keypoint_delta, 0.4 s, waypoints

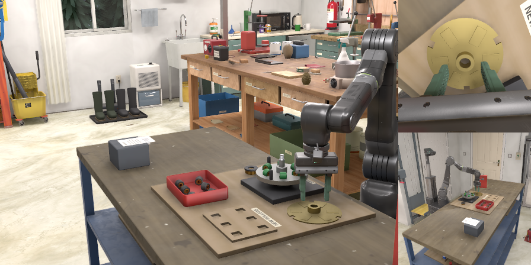R 300 562 1304, 0 100 0, -100 0 9, 53. Base. Camera 1705, -1 27 96, 100 3 0

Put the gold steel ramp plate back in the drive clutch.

R500530500500500500500500500 B500500500
